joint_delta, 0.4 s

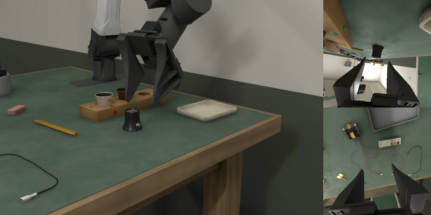R joints 0 24 74 81 90 1, 400 -296 127, 3 1 -100, 2 100 1, 75. L joints 9 15 114 22 43 -53, 438 139 51, 22 -78 -59, 96 27 0, 59. Camera 998 -303 248, -72 63 -29, 66 75 0

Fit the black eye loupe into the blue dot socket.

L504504503485500506500
